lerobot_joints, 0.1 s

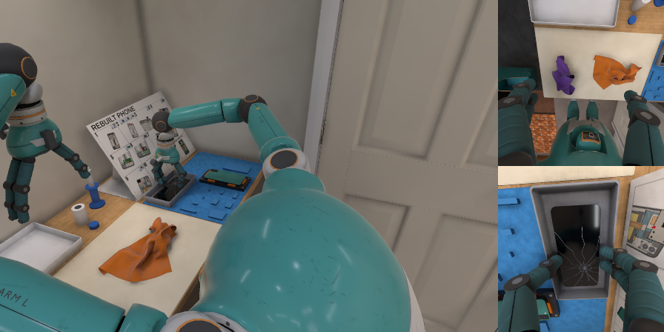R joints 102 85 -84 86 100 -79 23, 544 -414 40, 0 0 -100, 100 0 0, 55, tips 0 -37 146, 12 36 147, -12 36 147. L joints 131 44 -60 80 -71 115 -17, 481 45 313, 0 0 -100, 0 -100 0, 126, tips 0 75 145, 12 -74 147, -12 -74 147. Torso joints 400. Base. Camera -37 379 664, 29 -81 -50, -94 -34 2
{"right_j1.pos": 102.2, "right_j2.pos": 85.0, "right_j3.pos": -83.9, "right_j4.pos": 85.6, "right_j5.pos": 100.4, "right_j6.pos": -79.1, "right_j7.pos": 23.0, "right_grip.pos": 44, "right_thumb_x.pos": 0.0, "right_thumb_y.pos": -37.0, "right_thumb_z.pos": 145.7, "right_index_x.pos": 11.5, "right_index_y.pos": 35.5, "right_index_z.pos": 146.7, "right_middle_x.pos": -11.5, "right_middle_y.pos": 35.6, "right_middle_z.pos": 146.7, "left_j1.pos": 131.3, "left_j2.pos": 44.4, "left_j3.pos": -59.8, "left_j4.pos": 80.5, "left_j5.pos": -71.3, "left_j6.pos": 114.6, "left_j7.pos": -17.5, "left_grip.pos": 100, "left_thumb_x.pos": 0.0, "left_thumb_y.pos": 75.1, "left_thumb_z.pos": 145.4, "left_index_x.pos": 11.5, "left_index_y.pos": -74.0, "left_index_z.pos": 146.6, "left_middle_x.pos": -11.5, "left_middle_y.pos": -74.0, "left_middle_z.pos": 146.5, "t1.pos": 400.1, "forward.pos": 0.0, "left.pos": 0.0, "turn_left.pos": 0.0}

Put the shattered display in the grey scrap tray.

{"right_j1.pos": 103.7, "right_j2.pos": 85.6, "right_j3.pos": -83.0, "right_j4.pos": 85.7, "right_j5.pos": 100.9, "right_j6.pos": -81.4, "right_j7.pos": 22.9, "right_grip.pos": 44, "right_thumb_x.pos": 0.0, "right_thumb_y.pos": -37.2, "right_thumb_z.pos": 145.7, "right_index_x.pos": 11.5, "right_index_y.pos": 35.4, "right_index_z.pos": 146.8, "right_middle_x.pos": -11.5, "right_middle_y.pos": 35.5, "right_middle_z.pos": 146.7, "left_j1.pos": 131.3, "left_j2.pos": 44.4, "left_j3.pos": -59.8, "left_j4.pos": 80.5, "left_j5.pos": -71.3, "left_j6.pos": 114.7, "left_j7.pos": -17.5, "left_grip.pos": 100, "left_thumb_x.pos": 0.0, "left_thumb_y.pos": 75.1, "left_thumb_z.pos": 145.4, "left_index_x.pos": 11.5, "left_index_y.pos": -74.0, "left_index_z.pos": 146.6, "left_middle_x.pos": -11.5, "left_middle_y.pos": -74.0, "left_middle_z.pos": 146.5, "t1.pos": 400.1, "forward.pos": 0.1, "left.pos": 0.0, "turn_left.pos": 0.0}
